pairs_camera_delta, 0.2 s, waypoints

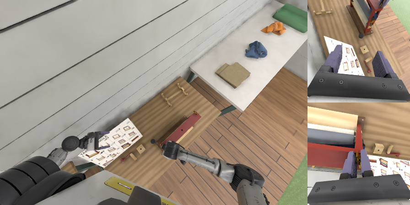R 94 316 742, 0 36 93, -49 81 -32, 13. L -279 222 657, 81 7 59, 17 92 -35, 70. Base. Camera 1102, 0 -36 -93

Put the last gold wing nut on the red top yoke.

R: position x=+0 y=+0 z=+2 rotation rx=+0.0 ry=+5.4 rz=+14.0 grip=+35 | L: position x=+0 y=+0 z=+0
